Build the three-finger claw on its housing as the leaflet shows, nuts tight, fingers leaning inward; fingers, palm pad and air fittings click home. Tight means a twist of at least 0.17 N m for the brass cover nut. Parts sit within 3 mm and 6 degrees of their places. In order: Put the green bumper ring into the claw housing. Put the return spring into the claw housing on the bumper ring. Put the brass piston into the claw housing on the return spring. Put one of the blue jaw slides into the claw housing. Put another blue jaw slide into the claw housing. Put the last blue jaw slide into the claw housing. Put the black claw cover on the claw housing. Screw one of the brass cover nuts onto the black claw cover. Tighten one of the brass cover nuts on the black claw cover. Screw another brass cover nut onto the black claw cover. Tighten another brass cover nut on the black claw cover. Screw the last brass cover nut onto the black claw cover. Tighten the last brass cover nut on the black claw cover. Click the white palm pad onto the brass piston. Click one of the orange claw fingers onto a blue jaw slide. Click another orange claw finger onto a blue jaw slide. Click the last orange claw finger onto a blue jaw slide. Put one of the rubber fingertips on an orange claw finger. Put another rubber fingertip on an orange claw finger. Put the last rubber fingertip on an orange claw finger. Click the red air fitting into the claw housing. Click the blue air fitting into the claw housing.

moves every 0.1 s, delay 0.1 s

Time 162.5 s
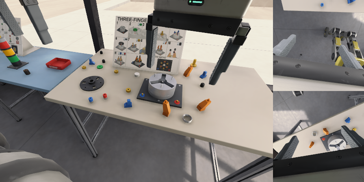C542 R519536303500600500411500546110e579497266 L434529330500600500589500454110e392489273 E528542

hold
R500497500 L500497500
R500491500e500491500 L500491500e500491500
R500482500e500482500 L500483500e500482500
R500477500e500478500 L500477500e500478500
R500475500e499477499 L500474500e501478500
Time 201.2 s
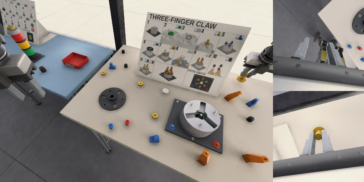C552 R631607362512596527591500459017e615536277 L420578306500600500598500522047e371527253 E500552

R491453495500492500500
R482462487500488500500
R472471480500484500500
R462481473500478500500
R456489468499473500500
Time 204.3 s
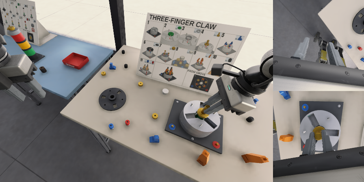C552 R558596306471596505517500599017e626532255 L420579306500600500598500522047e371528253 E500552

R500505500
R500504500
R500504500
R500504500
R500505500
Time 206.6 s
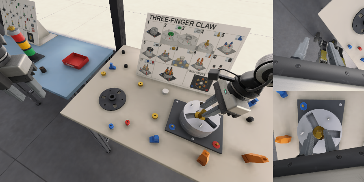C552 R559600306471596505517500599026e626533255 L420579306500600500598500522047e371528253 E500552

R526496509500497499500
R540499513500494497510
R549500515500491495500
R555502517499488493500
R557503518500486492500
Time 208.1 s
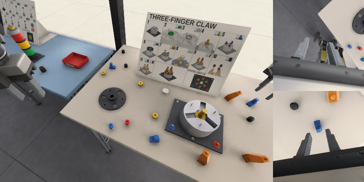C552 R629606329498600499462500592036e625532260 L420578306500600500598500522047e371528253 E500552

R501503501
hold
hold
R499504498500500499500
R499509497
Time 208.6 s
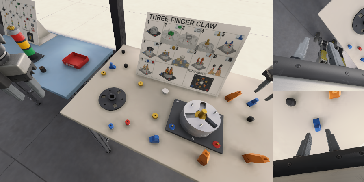C552 R631608330499600500461499592036e624532261 L420578306500600500598500522047e371528253 E500552

R500512498
R500513500
R500514500
R500513500
R500510500
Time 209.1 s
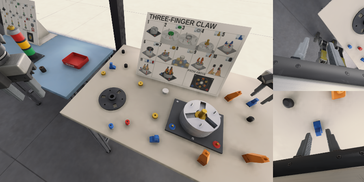C552 R630614329500600500461500592036e624534262 L420578306500600500598500522047e371528253 E500552

R500508500
R500506500
hold
R499501500
R499501500500500500464
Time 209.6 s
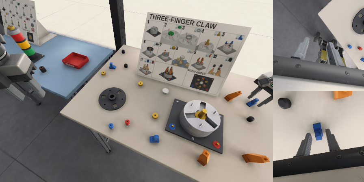C552 R631618329500600500461500592036e623535263 L420578306500600500598500522047e371528253 E500552

hold
hold
hold
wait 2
R500490500500499500500
R499480500
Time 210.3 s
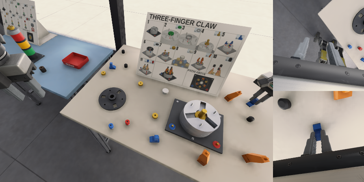C552 R630619329500600500461500592013e623535263 L420578306500600500598500522047e371528253 E500552

R495473500500498500500
R490472498499495500500
R483473497500494500500
R476475495500493500500
R469478494500490500500
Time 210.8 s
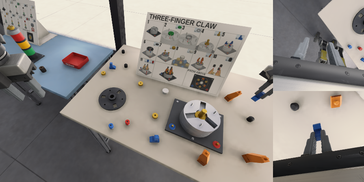C552 R626605328500600500454500589013e625532258 L420578306500600500598500522047e371528253 E500552

R463481494499488500500
R456485492499484500500
R451488491500481501500
R448492490500480501500
R446495490499479501500e497496513
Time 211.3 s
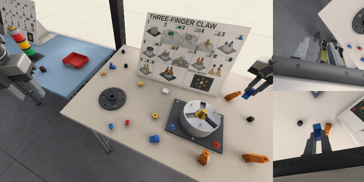C552 R604595324501600500432500574013e626530256 L420578306500600500598500522047e371528253 E500552

R444497490499480500500e495496518
R444498490500483500500e492498521
R448501490500487501500e491500523
R455503491499490501500e491500523
R468506493499493501500e492501519
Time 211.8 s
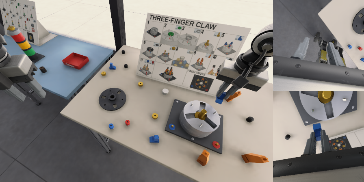C552 R574594319501600500412500547013e622530266 L420579306500600500598500522047e371528253 E500552

R480507496500496501500e495502512
R491504499e497501506
R497501500500500500500
hold
hold
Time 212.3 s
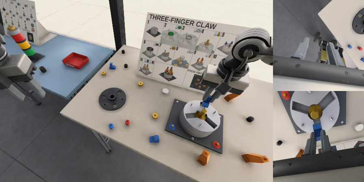C552 R564596316500600500408500540013e619530272 L420578306500600500598500522047e371528253 E500552

hold
R500502500499500497500
R500504500498500493500
R500504500497501492500
R499504500497501492500
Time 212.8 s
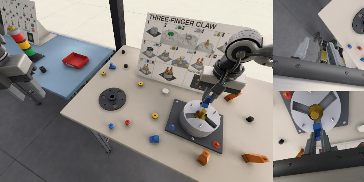C552 R564598316507600497409507540013e618530275 L420578306500600500598500522047e371528253 E500552

R499505500498500494500
R500505500499500497500
R500505500
R500505500
R500505501
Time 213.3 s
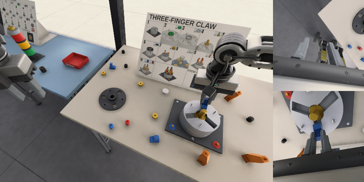C552 R563600316514599495410515541013e614531280 L420578306500600500598500522047e371528253 E500552

R499504501500500501500
R498502501501500503500
R499502500503500505500
R500503499504500507500
R501504500503500508500
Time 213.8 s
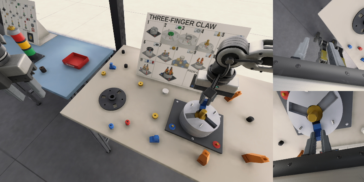C552 R563602317509600497409509541013e615532278 L420578306500600500598500522047e371528253 E500552

R501504500503500506500
R501504500502500504500
R500504499
R500504500
R500502500
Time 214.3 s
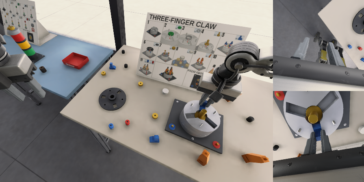C552 R564604316500600501409500541013e619533273 L420578306500600500598500522047e371528253 E500552

hold
hold
R500500500500500500510
R500500500500500500509
hold
hold
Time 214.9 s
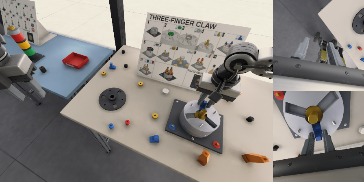C552 R564605316500600501409500541022e619533273 L420578306500600500598500522047e371528253 E500552

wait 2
R500492500
R500482500
R500473500500501500500
R500470500499502500500
R500475500
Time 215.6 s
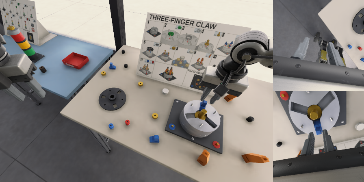C552 R564596316500600501409500542022e619531272 L420578306500600500598500522047e371528253 E500552

R500484500
R500492500
hold
hold
hold
B500500496
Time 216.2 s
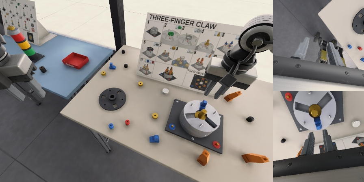C552 R564590316500600500410500543022e620529271 L420578306500600500598500522047e371528253 E500552

B500500485
B500500469
R501501499 L501500501 B500500455
B500500444
R501500500 L501500500 B500500436
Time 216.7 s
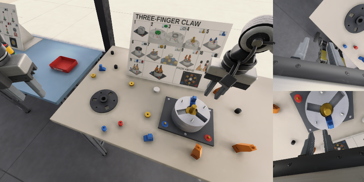C552 R564590316500600500410500543022e619529274 L420578306500600500598500522047e370528251 E500552

B500500432
B500500433
B500500438
B500500446
B500500458
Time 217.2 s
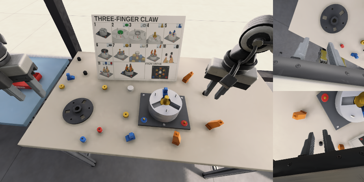C552 R564590316500600500410500543022e619529274 L420578306500600500598500522047e370528251 E500552

B500500473
L499500500 B500500488
R499500500
L499500499
hold
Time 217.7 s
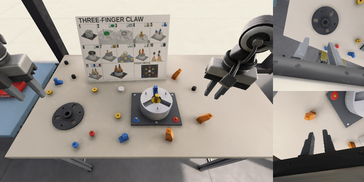C552 R564590316500600500410500543022e620529271 L420578306500600500598500522047e371528254 E500552

R500500500
hold
hold
R491500497500501500500
R479499493500503500500
R466499488500505500500
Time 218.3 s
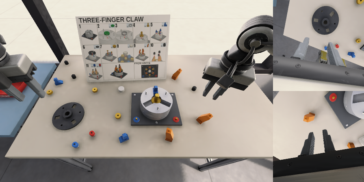C552 R561590315500600500410500544022e619529272 L420578306500600500598500522047e371528253 E500552

R456500485500508500514
R449501483500511500500
R446502481500513500500e466499538
R445503480500516500500e462499538
R445504481500518501500e456502536
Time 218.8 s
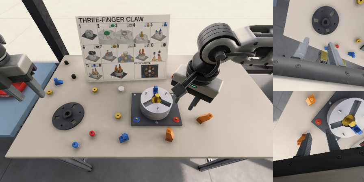C552 R538590307501600500419501558036e607529288 L420578306500600500598500522047e371528253 E500552

R445505481500519501500
R446507482500519501500
R449509483500517501500
R452512483500515501500
R457514485500512501500
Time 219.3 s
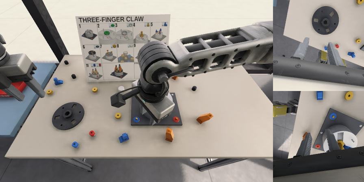C552 R505594296501600500445500584036e579532306 L420578306500600500598500522047e371528253 E500552

R464516487500509500500
R472519491500506500500
R479521493500504501500
R487520496500504501500
R493517498
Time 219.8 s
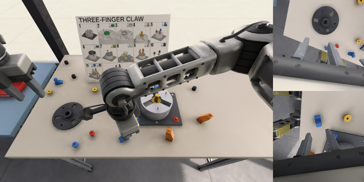C552 R489603290500600500457500590036e558539309 L420578306500600500598500522047e371528253 E500552

R497510499500501500500
hold
hold
hold
R501504500500500501500
R501509500501501501500
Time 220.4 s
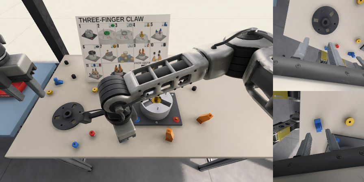C552 R487608290500600500459500591036e556542309 L420578306500600500598500522047e371528253 E500552

R500512500
R499513500
R500514500
R500514500
R500511500
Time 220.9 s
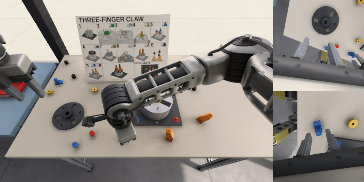C552 R488614290500600501460499592036e556545308 L420578306500600500598500522047e371528253 E500552

R500508500
R500505500
R500503500
hold
hold
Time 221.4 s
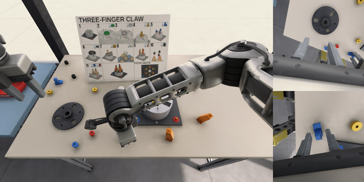C552 R488618290500600501460499592036e556548308 L420578306500600500598500522047e371528253 E500552

R500500500500500500464
hold
hold
hold
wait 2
R501490500
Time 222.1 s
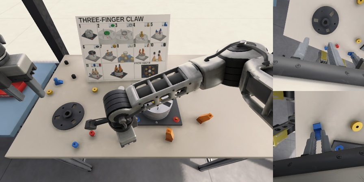C552 R488619290500600501460499592013e556548308 L420578306500600500598500522047e371528253 E500552

R501479501500501500500
R504472503500505500500
R508469506500509500500
R513470509499511500500
R516473511499513500500
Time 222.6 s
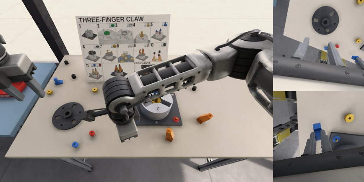C552 R490607291499600501467499594013e559542309 L420578306500600500598500522047e371528253 E500552

R520477514500516499500
R524481517500518499500
R529484520500522500500
R534487523500526500500e536490490
R537489526500527500500e537490488
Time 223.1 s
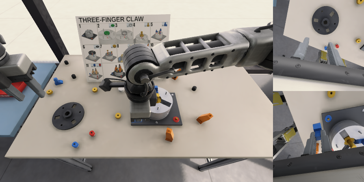C552 R502595300500600500500500600013e574535307 L420578306500600500598500522047e371528253 E500552

R540493527499527499500e537493485 Le500502500
R541495528499523499500
R539497527500518500500
R530503520500512500500
R519506513500507499500
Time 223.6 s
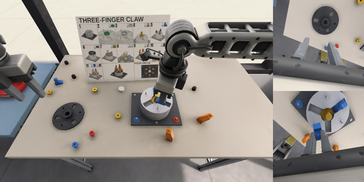C552 R523591314500600499544501590013e594532299 L420578306500600500598500522047e371528253 E500552

R509511507
R503514502
R501510500501500500500
hold
hold
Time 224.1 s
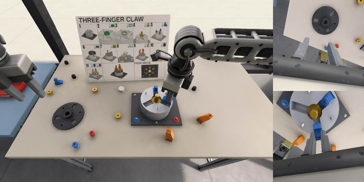C552 R529596318500600500550500587013e597534296 L420578306500600500598500522047e371528253 E500552

hold
R499501500498500501500
R500503500495500503500
R500504500492500505500
R500504501492500505500
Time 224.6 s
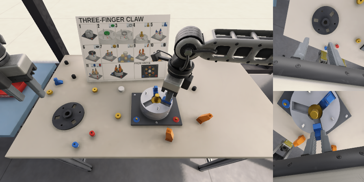C552 R529597318498600496550504587013e597535296 L420578306500600500598500522047e371528253 E500552

R500505500493500504500
R500505500
R500505500
R500505500
R500505500
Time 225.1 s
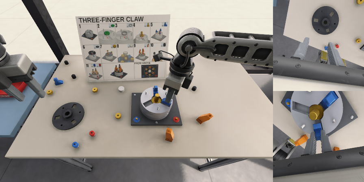C552 R529600318493599487549515586013e598538295 L420578306500600500598500522047e371528253 E500552

R501504501501500500500
R501502502503500499500
R500502500505500497500
R499503499507500496500
R499504499507500496500
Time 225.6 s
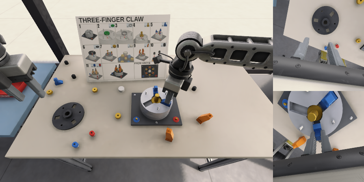C552 R529602319495599491550511586013e598538295 L420578306500600500598500522047e371528253 E500552

R499504499506500497500
R500505499503500498500
R500505499501500499500
R500503500
R500501500
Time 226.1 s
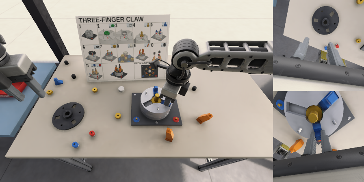C552 R529604318500600500550501587013e597539296 L420578306500600500598500522047e371528253 E500552

hold
hold
R500500500500500500510
R500500500500500500509
hold
hold
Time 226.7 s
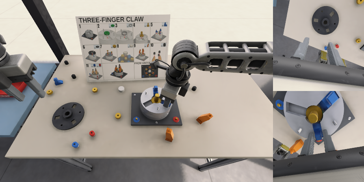C552 R529605318500600500550501587022e597539296 L420578306500600500598500522047e371528253 E500552

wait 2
R501491500500501500500 L496499509500503500500
R503481500500503500500 L491499520500507500500
R507474500500505500500 L485501532500512500500
R512472500500506500500e509484494 L481502541500518500489
R517474500500507500500e514483490 L479503546500525500500
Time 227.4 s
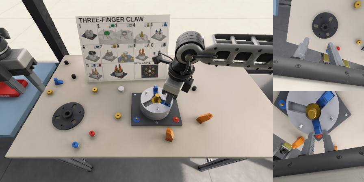C552 R530597318499600500553500585022e599535295 L416578314500600500599500512047e372528257 E500552

R521477500500508500500 L479505547500530500500
R527479500499511500500 L480508544501532500500
R532481499499513500500 L482510541501532501500
R536485499500515499500 L483512538501532501500e515500525
R539487500500516499500 L484515536501532500500
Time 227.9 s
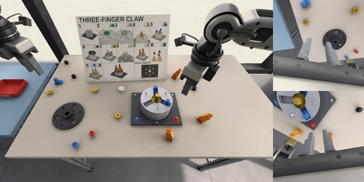C552 R543584318499600500568501573022e609529286 L405581338500600499591499458036e378529272 E500552

R543489500500518500500 L485518533501529500500
R547492500500519500500 L487522529501525501500
R550494500500518499500 L489525524501521501500
R551495500500516499500 L491527520500517501500
R549497500500513500500 L493530515500515500500
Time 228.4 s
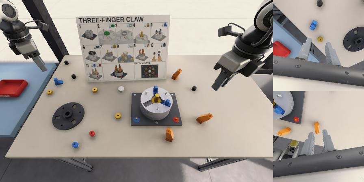C552 R568579318500600500589500546022e621528269 L398593355500600500558499419036e387532284 E500552

R545499500500510500500 L495531511501513500500
R534500500500507499500 L497527506501510501500
R522501500500504499500 L499520503501506501500
R510501500 L499511501501503500500
R503500500
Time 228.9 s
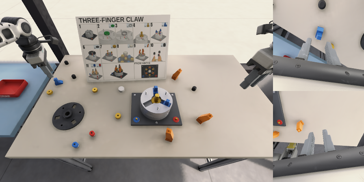C552 R589579318500600500595500530022e626529256 L395607360500600500540500408036e393539290 E500552

L500500500500500500500
hold
L500501500
L501505499500501500500
L502509499500502500500
L502512499
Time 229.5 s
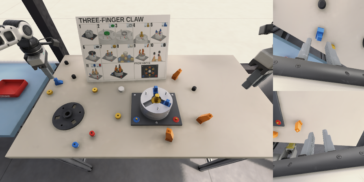C552 R590579318500600500596500530022e626529255 L395609360500600500538500408036e394540290 E500552

L501513499
L500513500
L500513500e504503504
L500511500
L500508500
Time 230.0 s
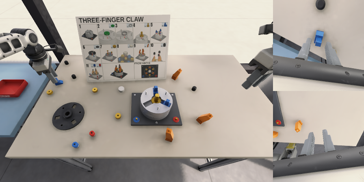C552 R590579318500600500595500530022e626529255 L396616360500600500537500407036e395543290 E500552

L500506500
L500503500
L500502500
L499501500500500500464
L500500500
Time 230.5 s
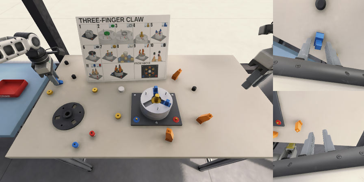C552 R590579318500600500595500530022e626529255 L396619360500600500537500407036e396544291 E500552

hold
hold
hold
hold
L501490500
L503480499
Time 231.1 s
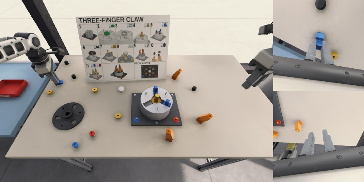C552 R590579318500600500595500530022e626529255 L396619360500600500537500407013e396544291 E500552

L510476496
L519476493
L530477489499499500500
L538479485
L546483483500498500500e495490496
